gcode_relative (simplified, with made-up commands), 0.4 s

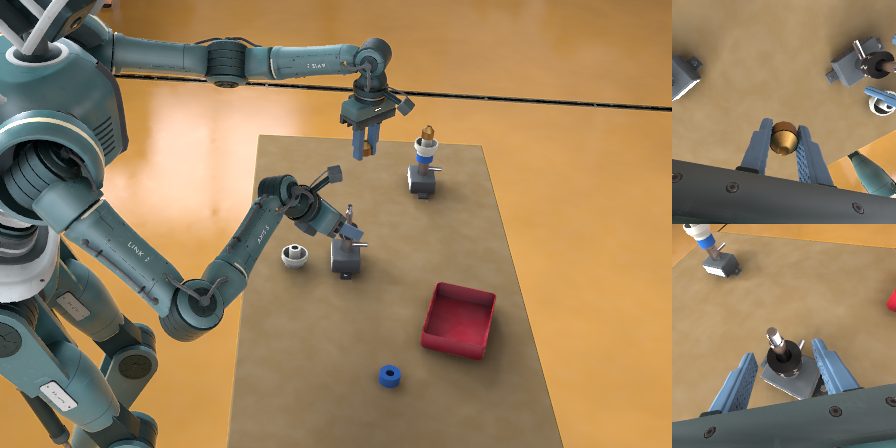R 575 -22 915, 69 36 -63, 47 -88 0, 60. L 631 122 996, 0 0 -100, -83 -55 0, 26. Base. Camera 259 -1529 1997, 16 80 -57, 99 -15 6

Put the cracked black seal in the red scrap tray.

T1 G91 G1 X5.1 Y3.1 Z-5.0 A0.0 B-0.5 C0.0 S28.5
T2 G91 G1 X0.0 Y0.0 Z0.0 A0.0 B0.0 C0.0 S0.1
